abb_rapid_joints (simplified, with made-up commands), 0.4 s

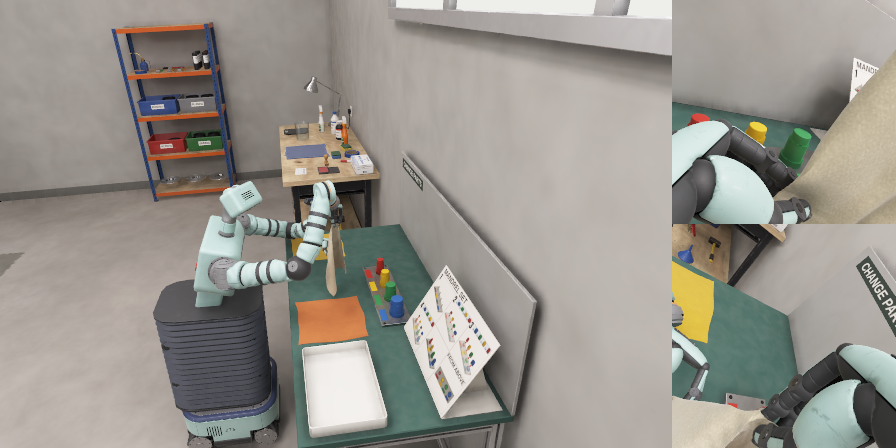R joints 109 51 -25 79 139 -132 51, 561 -129 337, 0 1 -100, 58 82 1, 0, tips 16 30 104, 19 42 105, 4 42 105. L joints 70 40 -38 119 56 -63 125, 540 -63 148, -1 -92 -39, -100 1 0, 0, tips 14 -32 104, 18 -43 105, 4 -44 105. Torso joints 121. Base. Camera 411 -1700 1131, 8 89 -45, 99 -12 -4
T_ROB_R: MoveAbsJ [109.1,50.7,-25.1,79.3,138.7,-132.4,50.8], v10, fine, tool0;
T_ROB_R: g_MoveTo 0.0;
T_ROB_R: Set_thumb [15.7,29.6,103.9];
T_ROB_R: Set_index [19.1,41.9,105.4];
T_ROB_R: Set_middle [4.4,42.1,104.9];
T_ROB_L: MoveAbsJ [70.0,39.5,-38.3,119.4,56.0,-63.2,125.0], v10, fine, tool0;
T_ROB_L: g_MoveTo 0.0;
T_ROB_L: Set_thumb [13.7,-32.4,103.8];
T_ROB_L: Set_index [18.3,-43.5,104.7];
T_ROB_L: Set_middle [3.5,-43.9,104.6];
Set_torso [120.7];
Set_base [0.0,0.0,0.0];

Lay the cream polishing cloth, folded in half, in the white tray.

T_ROB_R: MoveAbsJ [109.1,51.4,-25.9,80.7,137.4,-131.5,53.2], v20, fine, tool0;
T_ROB_R: Set_thumb [14.4,43.8,98.8];
T_ROB_R: Set_index [16.5,30.7,100.4];
T_ROB_R: Set_middle [4.3,36.9,101.9];
T_ROB_L: MoveAbsJ [72.6,42.7,-38.5,119.9,61.3,-66.1,124.7], v40, fine, tool0;
T_ROB_L: Set_thumb [14.7,-45.7,98.4];
T_ROB_L: Set_index [17.0,-35.3,101.4];
T_ROB_L: Set_middle [3.9,-39.2,102.2];
Set_base [-0.2,0.0,0.0];
